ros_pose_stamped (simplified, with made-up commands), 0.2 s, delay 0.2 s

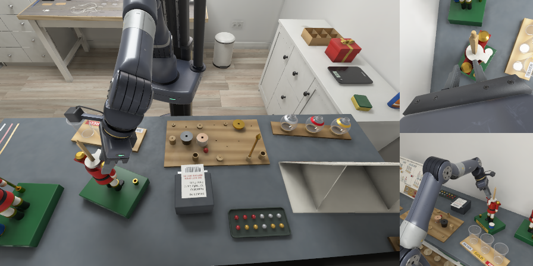R 667 100 223, 30 -40 -87, -78 -62 1, 32. Base. Camera 839 378 667, -59 -13 -79, -25 97 3
pose: {position: {x: 0.6665, y: 0.0995, z: 0.2229}, orientation: {x: 0.870, y: -0.420, z: 0.231, w: 0.117}}
gripper: {position: 0.0320}
base: {forward: 0.0000, left: 0.0000, turn_left: 0.000}

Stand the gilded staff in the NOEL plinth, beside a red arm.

pose: {position: {x: 0.6523, y: 0.1226, z: 0.2563}, orientation: {x: 0.878, y: -0.413, z: 0.216, w: 0.112}}
